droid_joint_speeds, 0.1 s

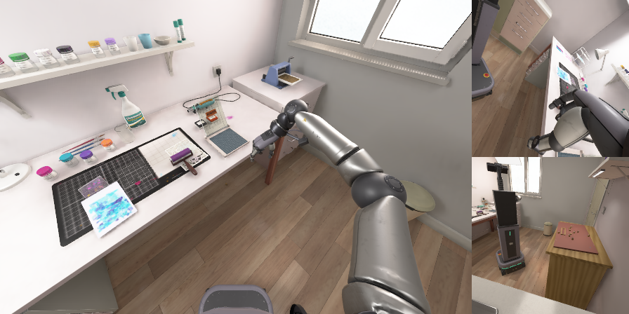R joints 84 37 104 68 117 87 106, 540 -95 972, 0 0 -100, -25 97 0, 39, tips 13 4 105, 13 74 105, 6 37 62, -8 34 55. Torso joints 761. Base. Head 0 48. Camera 130 -1 1432, 67 0 -74, 0 -100 0

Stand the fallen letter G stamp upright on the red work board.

[0.00, 0.01, 0.00, -0.01, 0.00, 0.00, -0.01, 0.51, 0.000, 0.000, 0.000, 0.000, 0.000, 0.000, 0.000, 0.000, 0.000, 0.000, 0.000, 0.000, 0.000, 0.005, 0.011, 0.07, 0.00, 0.00]
